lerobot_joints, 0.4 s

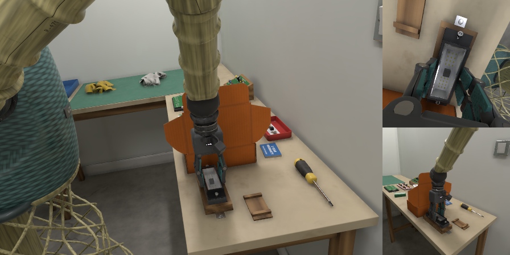R joints 125 23 33 126 -82 -39 -6, 561 -102 59, 0 1 -100, -100 3 0, 47. Torso joints 657. Camera 456 -809 549, 9 90 -42, 98 -15 -12
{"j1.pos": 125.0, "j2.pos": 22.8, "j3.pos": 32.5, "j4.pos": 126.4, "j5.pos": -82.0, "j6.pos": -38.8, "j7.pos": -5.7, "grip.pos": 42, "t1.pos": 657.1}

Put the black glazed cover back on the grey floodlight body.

{"j1.pos": 125.8, "j2.pos": 23.1, "j3.pos": 32.8, "j4.pos": 126.7, "j5.pos": -81.0, "j6.pos": -39.2, "j7.pos": -6.4, "grip.pos": 38, "t1.pos": 657.1}
